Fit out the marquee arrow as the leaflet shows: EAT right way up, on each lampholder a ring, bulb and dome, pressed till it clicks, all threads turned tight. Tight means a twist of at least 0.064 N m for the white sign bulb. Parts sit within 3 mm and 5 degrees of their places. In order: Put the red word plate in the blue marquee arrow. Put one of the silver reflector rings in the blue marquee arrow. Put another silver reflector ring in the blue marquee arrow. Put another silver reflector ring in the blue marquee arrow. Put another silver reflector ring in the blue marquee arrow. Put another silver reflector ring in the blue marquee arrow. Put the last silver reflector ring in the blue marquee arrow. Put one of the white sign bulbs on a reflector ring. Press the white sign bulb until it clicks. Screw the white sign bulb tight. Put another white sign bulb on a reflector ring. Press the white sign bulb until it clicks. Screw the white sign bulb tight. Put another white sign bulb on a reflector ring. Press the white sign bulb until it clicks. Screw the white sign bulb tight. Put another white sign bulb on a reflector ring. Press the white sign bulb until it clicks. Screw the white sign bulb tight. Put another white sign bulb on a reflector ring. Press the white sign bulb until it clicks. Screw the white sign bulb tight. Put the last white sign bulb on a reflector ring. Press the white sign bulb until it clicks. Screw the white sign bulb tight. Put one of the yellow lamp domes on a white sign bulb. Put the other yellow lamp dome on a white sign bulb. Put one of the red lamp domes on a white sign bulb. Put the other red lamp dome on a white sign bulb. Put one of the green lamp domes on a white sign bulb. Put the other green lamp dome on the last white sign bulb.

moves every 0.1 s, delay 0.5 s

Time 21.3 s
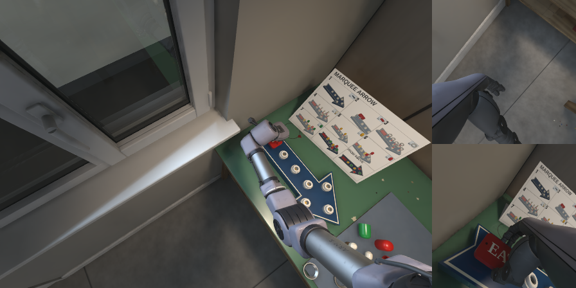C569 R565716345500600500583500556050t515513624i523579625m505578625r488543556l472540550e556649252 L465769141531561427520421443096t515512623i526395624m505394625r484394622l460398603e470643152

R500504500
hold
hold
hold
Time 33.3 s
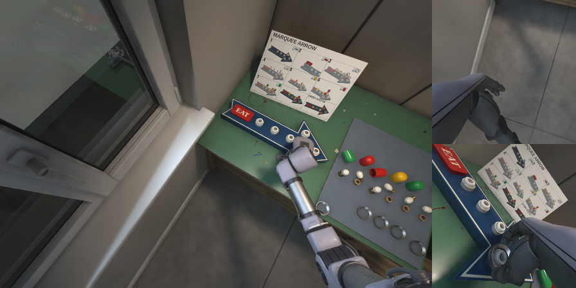C569 R586714327519598494530500595047t515515624i523577625m505578625r488542556l472539551e578649227 L459767142531561427520421443096t515512623i526395624m505394625r484394622l460398603e465640153

R500506500501500504500t500507499i500496499m500496499r500500499
R499507500t500499500i500501500m500501500r500499500l500499500
Rr500499501l500499500
Ri500501500m500501500
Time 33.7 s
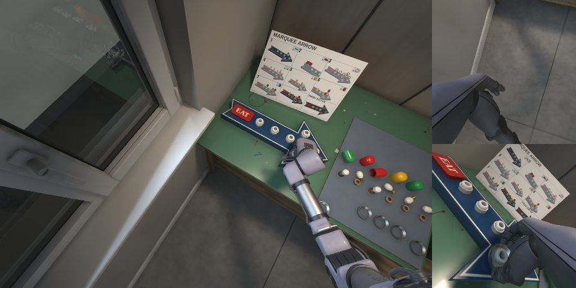C569 R587715326506600498530500595047t515515624i523577626m505578625r488542556l472539551e583648225 L460767142531561427520421443096t515512623i526395624m505394625r484394622l460398603e465640153

R500500500t501500500i500501500m500501500
Rt500498500i500503500m500503500
Rt500494500i501506500m500506500r500499503l500499502
Rt500493500i501508500m500507500r500499505l500499505
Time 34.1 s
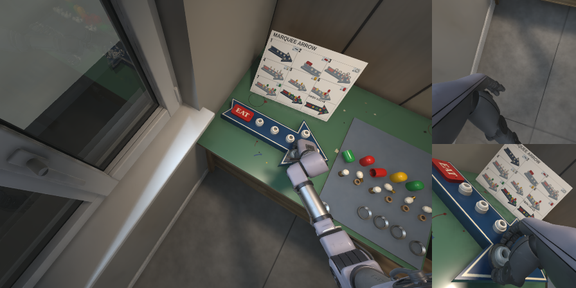C569 R587718326500600500530500595051t515512624i523578625m505579626r488542556l472539551e585647224 L459767142531561427520421443096t515512623i526395624m505394625r484394622l460398603e465640153

Rt500495500r500499505l500500506
Rt500499500r500499506l500499505
R502493498l500500504
R505484496500501500500r500500503
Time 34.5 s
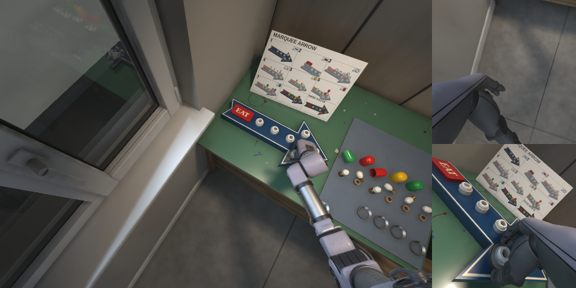C569 R587718326500600500530500595054t515511624i524580625m505581626r488542557l473539551e585647224 L459767142531561427520421443096t515512623i526395624m505394625r484394622l460398603e465640153

R514481487500505500500
R524482478500508500500r500500501
R533487469500510500500
R538491465500512500500
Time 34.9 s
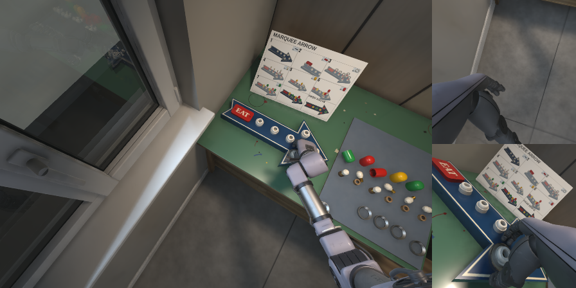C569 R587718326500600500530500595066t515506624i524587625m505587626r489540564l473538558e585647224 L459767142531561427520421443096t515512623i526395624m505394625r484394622l460398603e465640153

R540495463500513500500
R541498462500514500500
R541500462500513500500
R541501463499513500500
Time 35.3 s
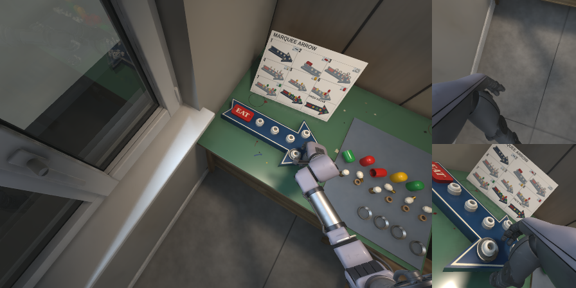C569 R595710319500600500538500593066t515506624i524587625m505587626r489540566l473538559e593644218 L459767142531561427520421443096t515512623i526395624m505394625r484394622l460398603e465640153

R541502463499513500500
R541503462500514500500
R541504461500514500500
R541505463500513500500
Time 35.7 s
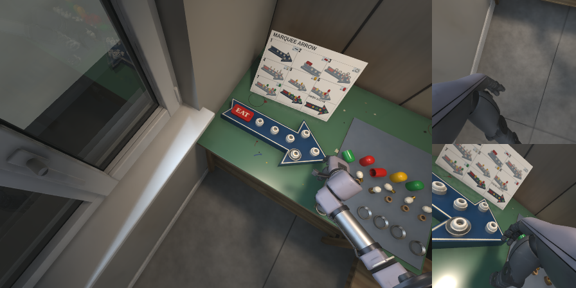C569 R612708303500600500555499583066t515506624i524587625m505587626r489540566l473538559e609633207 L459767142531561427520421443096t515512623i526395624m505394625r484394622l460398603e465640154

R540507464500513500500
R540509463500513500500
R538511464500512500500
R534511469500511500500
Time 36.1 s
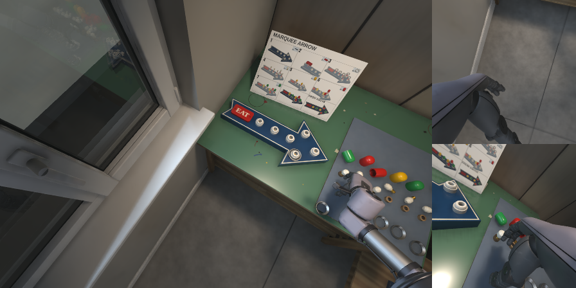C569 R630709287500600500571500571066t515506624i524587625m505587626r489540566l473538559e623619201 L459767142531561427520421443096t515512623i526395624m505394625r484394622l460398603e465640153

R525510477499509500500
R513509487499505500500
R505506495
R501503499
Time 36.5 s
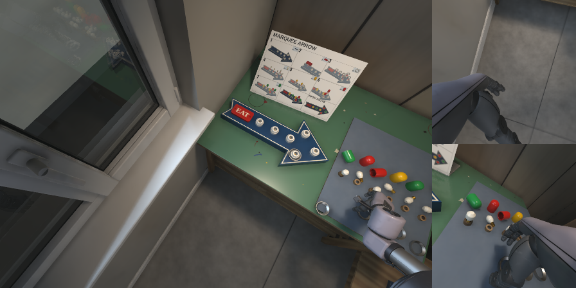C569 R647712271500600500583500556066t515506624i524587625m505587626r489540566l473538559e630608198 L459767142531561427520421443096t515512623i526395624m505394625r484394622l460398603e465640153

R501501500
R500501500
hold
hold
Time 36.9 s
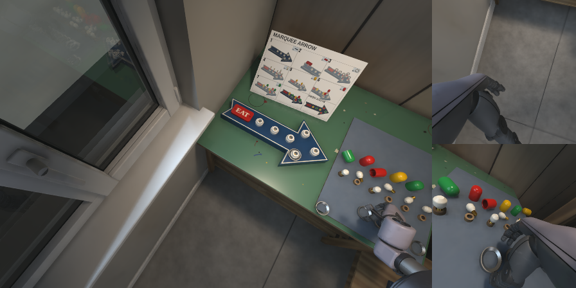C569 R656716262499600500588501547066t515506624i524587625m505587626r489540566l473538559e630607197 L459767142531561427520421443096t515512623i526395624m505394625r484394622l460398603e465640153

hold
R499505501
R498511502
R497516504501501500500
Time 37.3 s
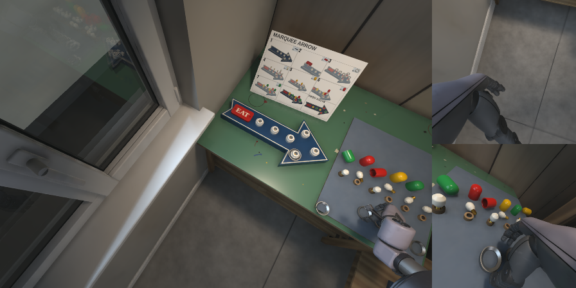C569 R656717262500600500588500547066t515506624i524587625m505587626r489540566l473538559e630608197 L459767142531561427520421443096t515512623i526395624m505394625r484394622l460398603e465640153

R497517504501501499500t500502500i500498500m500498500
R498514503t500505500i500495500m500495500
R498509502t500509500i499492500m500491500
R500504501t500511500i499490500m500490500
Rt500511500i499489500m500489500
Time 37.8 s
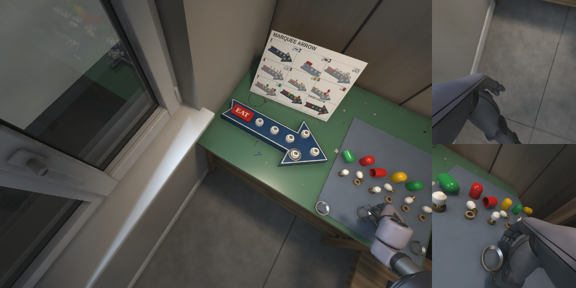C569 R656719263500600500588501547066t515506624i524587625m505587626r489540566l473538559e628611197 L459767142531561427520421443096t515512623i526395624m505394625r484394622l460398603e465640153

Rt500499500i500496500m500499500
Rt501509499m500496498r500500499l500500499
Rt502521497i500494499m500492497r500500497l500500497
Rt502528494i499490498m500488496
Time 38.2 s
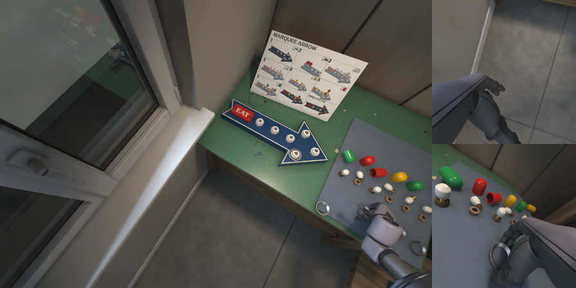C569 R655725264500600500589500546057t515511624i524583625m505582626r489540566l473538559e622618197 L459767142531561427520421442096t515512623i526395624m505394625r484394622l460398603e465640153

Rt502526495i499489498m500488497r500500497
Rt502527494i499486497m500485496r500500497l500500498
Rl500500498
R501499500i499487498r500500497l500500498
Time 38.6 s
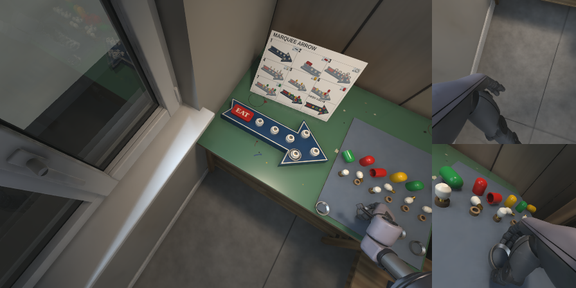C569 R655725264501600500589499546050t515513625i523577626m505578626r489540566l473538559e622619197 L459767142531561427520421443096t515512623i526395624m505394625r484394622l460398603e465640153

Rr500501497l500501498
hold
Rr500501498l500501498
hold
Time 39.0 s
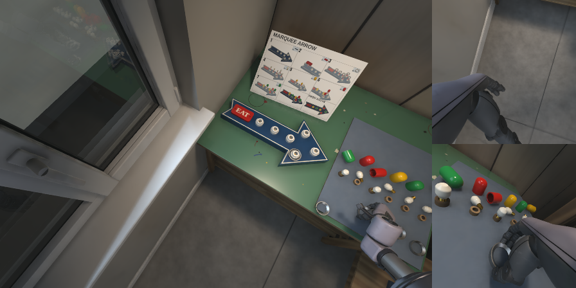C569 R655726264500600500589499546047t515515624i523577625m505578625r489540562l473538556e622619197 L459767142531561427520421443096t515512623i526395624m505394625r484394622l460398603e465640153

R499495502r500501498l500501498
R496487505500499500500
R489481512499497500500
R479481522499494500500
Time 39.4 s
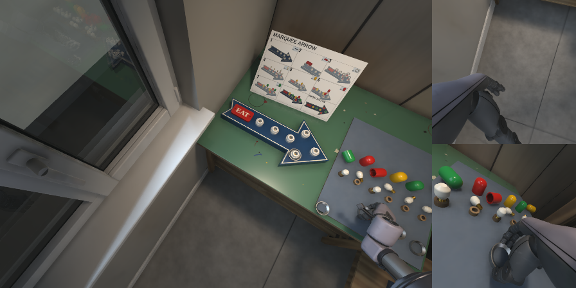C569 R655725264500600500589499546047t514515624i523577625m505578625r488541558l473539553e622618197 L459767142531561427520421443096t515512623i526395624m505394625r484394622l460398603e465640153

R470483532499492499500
R465486537498491499500
R462488539498491499500
R462489539498491498500
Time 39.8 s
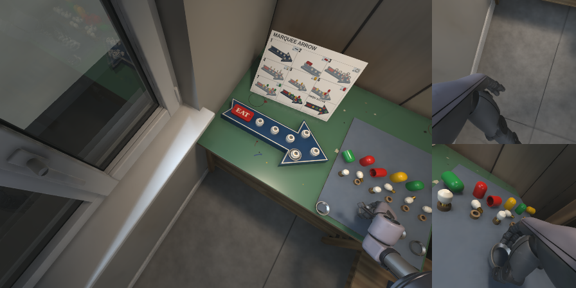C569 R654722266501600500588499547047t514515624i523577625m505578625r488542556l472540551e624616197 L460767142531561427520421443096t515512623i526395624m505394625r484394622l460398603e465640153

R463491538498491498500
R463492538498490499500
R463493539499490499500
R463494539499491499500
